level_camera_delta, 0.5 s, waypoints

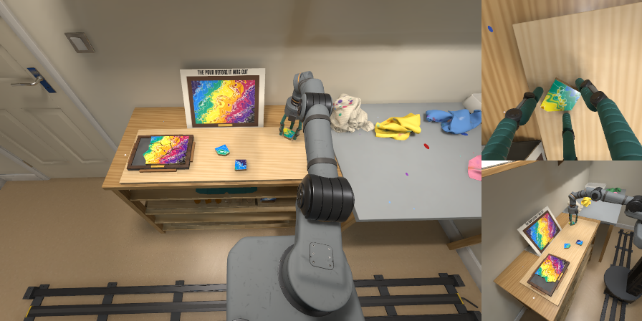R 253 775 726, 0 100 3, 59 2 -81, 70. Base. Camera 814, 0 82 58, 100 0 0

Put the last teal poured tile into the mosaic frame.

R500500500500499500480 B500500500
